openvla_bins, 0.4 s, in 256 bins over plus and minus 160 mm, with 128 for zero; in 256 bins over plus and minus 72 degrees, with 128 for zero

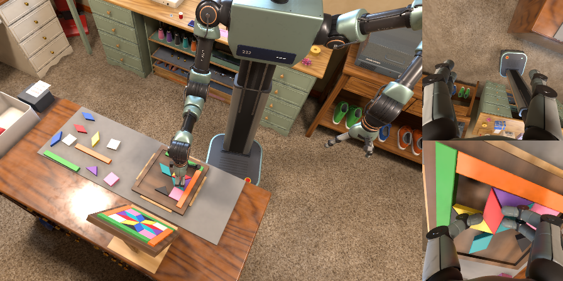R -133 165 1248, -6 53 84, -5 84 -54, 28, tips 0 -24 130, 12 21 131, -12 22 131. L 511 30 1034, -6 54 84, -98 -18 5, 126, tips 0 75 145, 12 -74 147, -12 -74 147. Base. Camera 2084, 6 -54 -84

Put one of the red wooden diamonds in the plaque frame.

128 127 126 128 128 128 89 128 121 128 128 137 128 128 137 128 128 128 128 128 128 128 255 128 128 128 128 128 128 128 128 128 128 128 128
